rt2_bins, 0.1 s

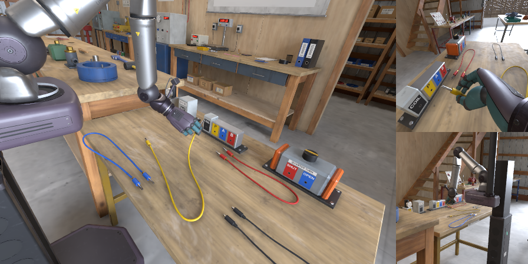R 528 -110 87, 65 0 -76, 1 -100 2, 8, tips 14 36 124, 25 59 126, 6 58 125, -10 42 57, -22 41 52. Base. Camera 53 -588 460, 62 61 -49, 73 -68 9

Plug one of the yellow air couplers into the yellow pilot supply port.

0 129 127 126 128 128 128 255 128 128 128 128 128 128 128 128 128 128 128 128 128 128 128 128 128 128
